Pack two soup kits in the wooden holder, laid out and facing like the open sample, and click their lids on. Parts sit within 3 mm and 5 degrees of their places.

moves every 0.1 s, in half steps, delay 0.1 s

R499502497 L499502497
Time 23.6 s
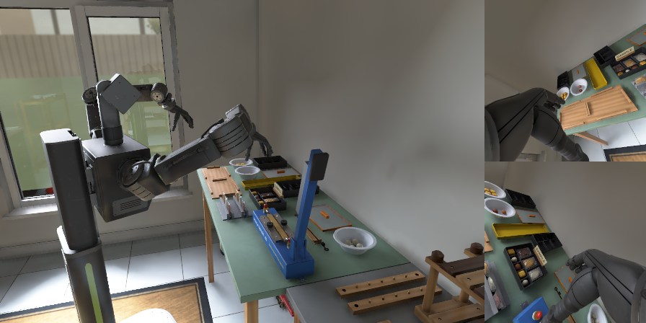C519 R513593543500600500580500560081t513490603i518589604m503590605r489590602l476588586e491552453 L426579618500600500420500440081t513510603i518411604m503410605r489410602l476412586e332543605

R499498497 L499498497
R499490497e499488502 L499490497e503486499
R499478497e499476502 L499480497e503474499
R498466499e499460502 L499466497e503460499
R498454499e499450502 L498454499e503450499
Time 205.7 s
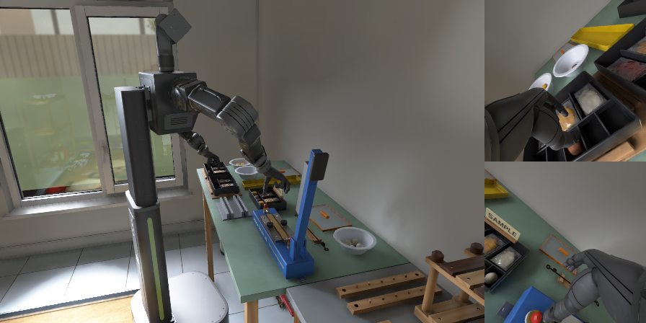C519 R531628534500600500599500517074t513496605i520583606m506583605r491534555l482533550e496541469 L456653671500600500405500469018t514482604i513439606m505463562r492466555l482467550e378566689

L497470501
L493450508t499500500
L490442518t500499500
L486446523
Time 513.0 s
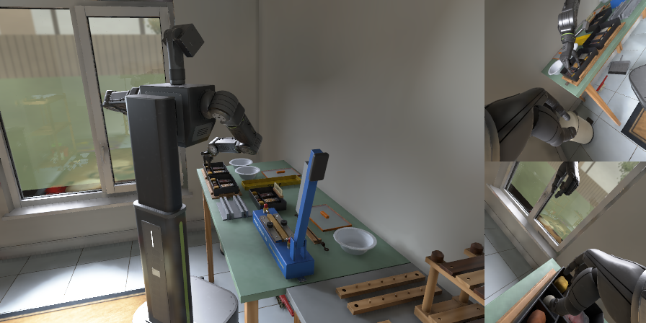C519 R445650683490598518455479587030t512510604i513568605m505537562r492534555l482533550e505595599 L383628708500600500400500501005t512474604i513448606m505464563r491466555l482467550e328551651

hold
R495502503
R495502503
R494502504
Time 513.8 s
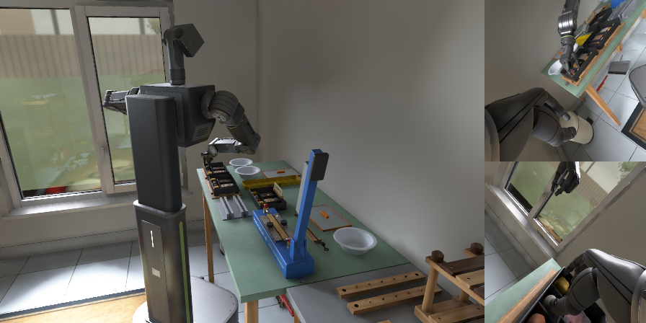C519 R444651685490598519455479587030t512510604i513568605m505537562r492534555l482533550e503594600 L383628708500600500400500501005t512474604i513448606m505464563r491466555l482467550e328551651

R497496495
R497484495
R499470496499498497500
R503462492494490494500t500500499
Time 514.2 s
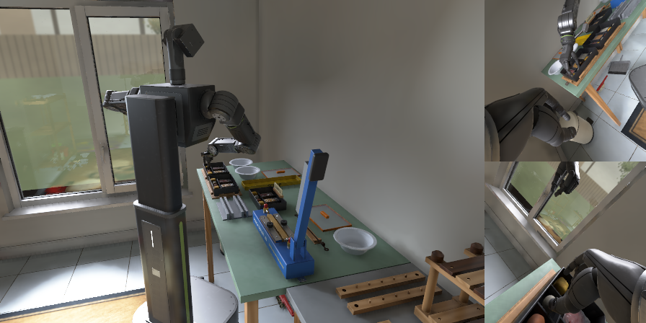C519 R444650685490598519455479587030t513510605i513568605m505537562r492534555l482533550e504594600 L383628708500600499400500501005t512474604i513448606m505464563r491466555l482467550e328551651

R508462490489482490500
R513468485483474488500
R518474485481470487500t499500500
R518478485481470487500
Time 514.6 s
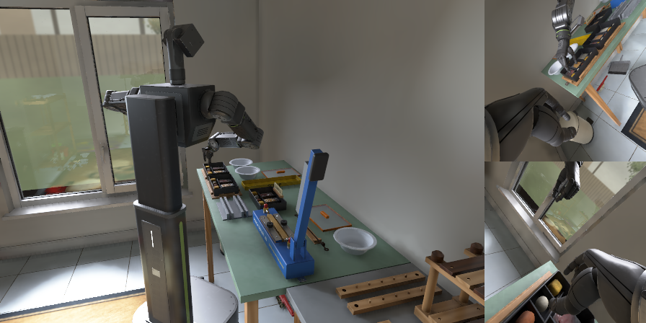C519 R446645683493599513448485584030t513510604i513568605m505537562r492534555l482533550e508588604 L383628708500600500400500501005t512474604i513448606m505464563r491466555l482467550e328551651

R513482485481474487500
R508486488484478491500
R505490491490484492500
R502496494493490496500
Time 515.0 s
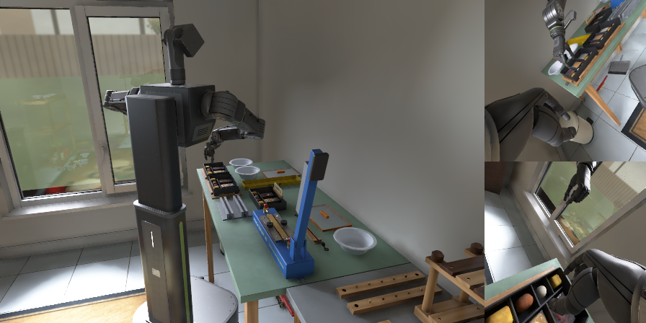C519 R449641681498600503435497576030t512510604i513568605m505537562r492534555l482533550e510579608 L384628708500600500400500501005t512474604i513448606m505464563r491466555l482467550e328551651

R499498496
hold
hold
hold
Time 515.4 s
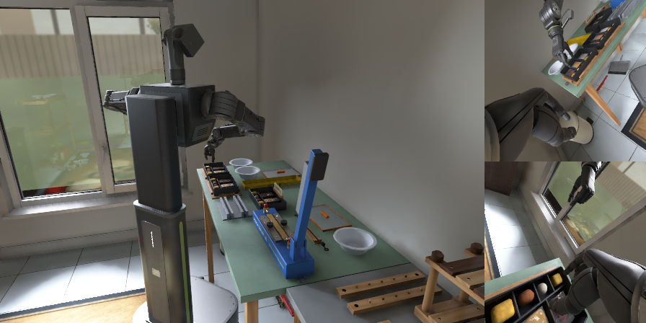C519 R450641681500600500432500573030t512510604i513568605m505537562r492534555l482533550e510577609 L383628708500600500400500501005t512474604i513448606m505464563r491466555l482467550e328551651

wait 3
R492504497504498499500
R489508496506494500500
R480514496513488500500
R474518496516484501500e499508496
R468522496521480501500
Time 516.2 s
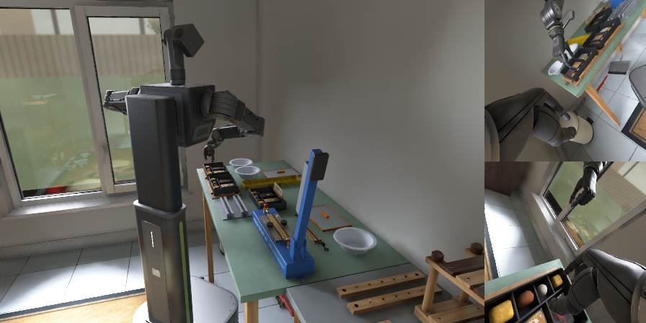C519 R448641681500600503430498571030t512510604i513568605m505537562r492534555l482533550e510578609 L383628708500600500400500501005t512474604i513448606m505464563r491466555l482467550e328551651

R466526495523476501500
R468536496521478501500
R473542493516482501500
R481542494
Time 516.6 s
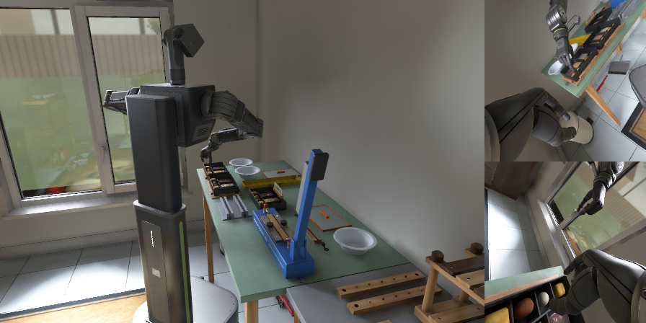C519 R444645681498599514422489562030t512510604i513568605m505537562r492534555l482533550e508580609 L383628708500600500400500501005t512474604i513448606m505464563r491466555l482467550e328551651

R489536494506494500500
R493526496
R495516496
R494508498
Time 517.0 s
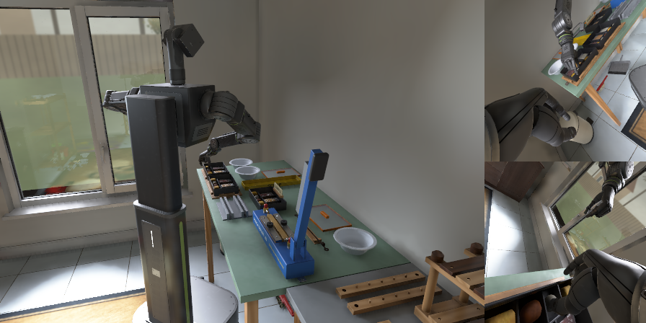C519 R442651681497598519419486557030t512510604i513568605m505537562r492534555l482533550e505584608 L383628708500600500400500501005t512474604i513448606m505464563r491466555l482467550e328551651

hold
R494502498
R494500500
hold
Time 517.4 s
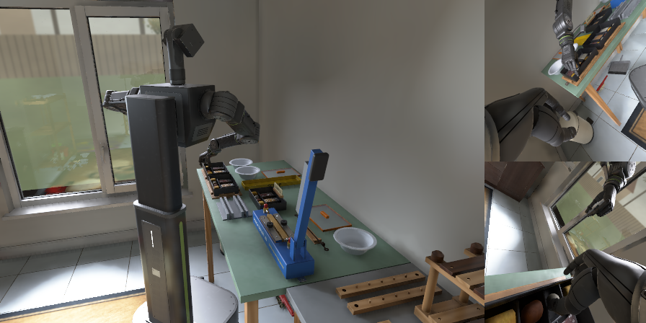C519 R442652682497598519419486557030t512510604i513568605m505537562r492534555l482533550e504584608 L383628708500600500400500501005t512474604i513448606m505464563r491466555l482467550e328551651

R494500500
hold
R495500496
R496498494
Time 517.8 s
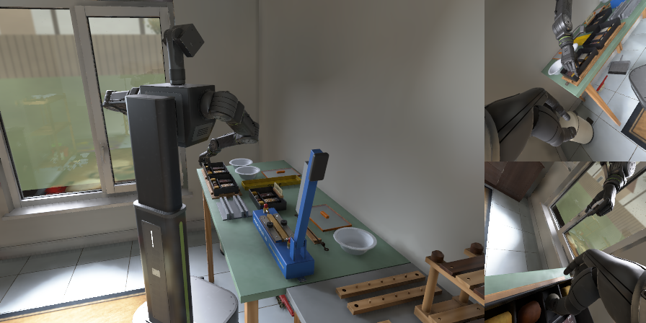C519 R442652683497598519419486557030t512510604i513568605m505537562r492534555l482533550e503584609 L383628708500600500400500501005t512474604i513448606m505464563r491466555l482467550e328551651

R496494492
R498478493498502499500
R500462494496504499500
R511452493490512499500
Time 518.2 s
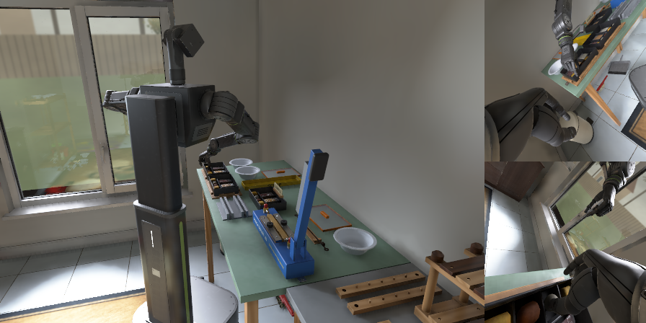C519 R442651683497598519419486557030t512510604i513568605m505537562r492534555l482533550e504584609 L383628708500600499400500501005t512474604i513448606m505464563r491466555l482467550e328551651

R523454493482520498500
R530462491475526498500
R533470490473526497500
R528478492477522499500
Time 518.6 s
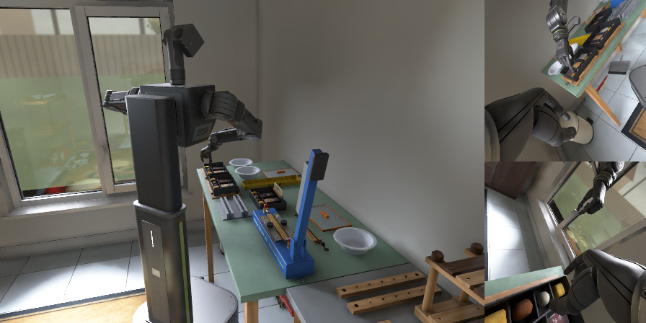C519 R445644682499599512425492565030t512510604i513568605m505537562r492534555l482533550e508580609 L383628708500600500400500501005t512474604i513448606m505464563r491466555l482467550e328551651

R520484492484516499500
R510492495490510499500
hold
hold
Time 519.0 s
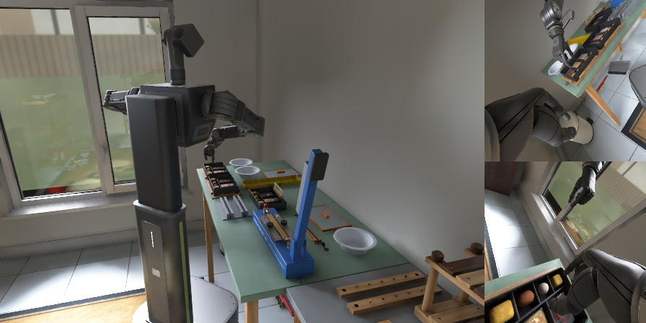C519 R449641681500600501432499573030t512510604i513568605m505537562r492534555l482533550e510577609 L383628708500600499400500501005t512474604i513448606m505464563r491466555l482467550e328551651

hold
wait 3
R499502483498500499500t500496500i500504500
R504504468494500500500
R508508444492500499500e540496480
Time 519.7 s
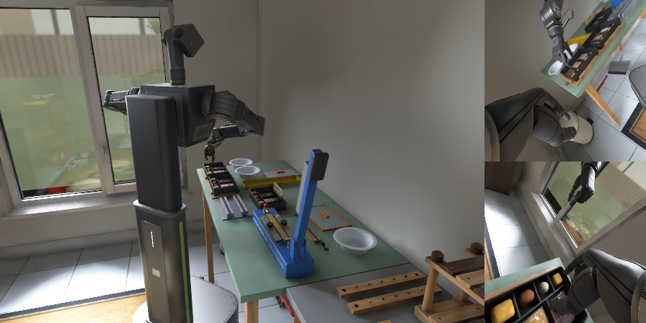C519 R450641681500600500433500574030t512510604i513569605m505537562r492534555l482533550e510577609 L383628708500600500400500501005t512474604i513448606m505464563r491466555l482467550e328551651

R513512424487498500500
R518516401483498501500
R521518385481498500500
R525518375479498499500
